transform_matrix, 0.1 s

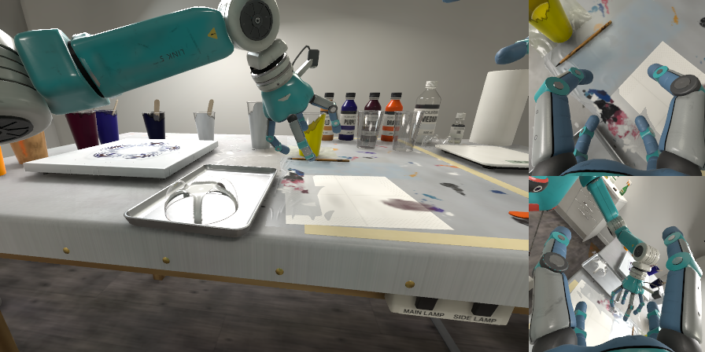R 442 -167 1010, -18 97 -17, 98 19 1, 126, tips 0 -73 123, 72 0 123, 0 72 123, -72 0 123. L 615 -4 826, 46 -41 -78, -8 -90 43, 84, tips 0 54 123, 45 0 123, 0 -43 123, -45 0 123. Camera 172 13 900, 94 13 -32, 14 -99 0
right matrix: -0.039 0.982 -0.184 0.442 0.165 0.188 0.968 -0.167 0.986 0.008 -0.169 1.010; gripper: 0.126; thumb: 0.000 -0.073 0.123; index: 0.072 0.000 0.123; middle: 0.000 0.072 0.123; ring: -0.072 0.000 0.123
left matrix: 0.884 -0.081 0.461 0.615 0.133 -0.900 -0.414 -0.004 0.449 0.428 -0.785 0.826; gripper: 0.084; thumb: 0.000 0.054 0.123; index: 0.045 0.000 0.123; middle: 0.000 -0.043 0.123; ring: -0.045 0.000 0.123

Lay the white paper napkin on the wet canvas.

right matrix: -0.040 0.982 -0.184 0.441 0.165 0.188 0.968 -0.167 0.986 0.009 -0.169 1.010
left matrix: 0.885 -0.089 0.456 0.620 0.125 -0.900 -0.418 -0.007 0.448 0.428 -0.785 0.812; gripper: 0.073; thumb: 0.000 0.045 0.123; index: 0.040 0.000 0.123; middle: 0.000 -0.039 0.123; ring: -0.040 0.000 0.123
